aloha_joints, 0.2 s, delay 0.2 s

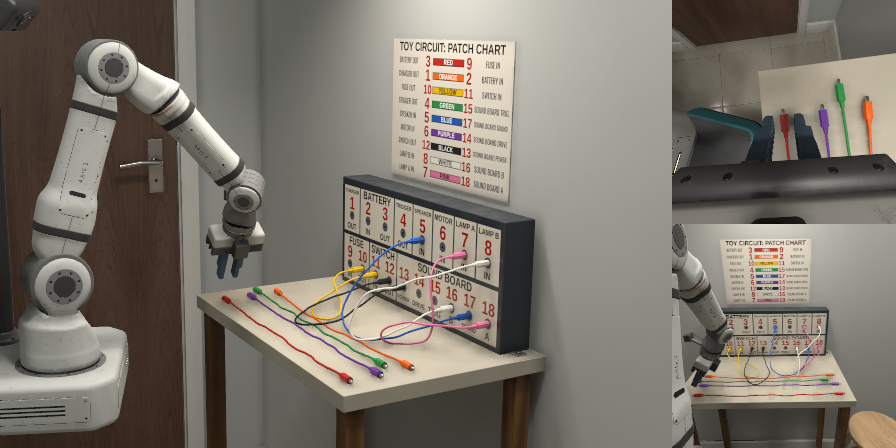R joints -21 10 128 42 49 -117, 382 245 71, -16 47 -87, 95 32 -1, 22. Torso joints 359. Base. Camera 327 -1771 592, 14 97 -20, 99 -14 1
[-0.371, 0.180, 2.232, 0.728, 0.852, -2.043, 0.20, 0.359, 0.000, 0.000, 0.000]

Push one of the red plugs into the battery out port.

[-0.372, 0.196, 2.230, 0.727, 0.854, -2.073, 0.20, 0.359, 0.000, 0.000, 0.000]
